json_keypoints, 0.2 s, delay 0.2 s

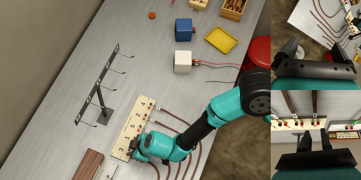R 675 -393 80, 43 -23 -87, 38 92 -6, 28. L 552 -5 188, 42 -42 -81, -10 -90 41, 94. Camera 681 45 1439, -3 -46 -89, -99 12 -3
{"right": {"points": [622.5, -365.5, 184.0, 665.7, -415.2, 80.9, 683.6, -371.2, 78.2]}, "left": {"points": [501.8, 45.2, 285.1, 546.9, -56.2, 212.0, 558.0, 46.9, 164.7]}}

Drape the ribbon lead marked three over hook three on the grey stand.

{"right": {"points": [605.0, -351.3, 148.9, 652.3, -408.6, 51.7, 677.0, -368.0, 51.4]}, "left": {"points": [501.9, 44.9, 285.2, 546.9, -56.4, 212.1, 558.1, 46.7, 164.8]}}
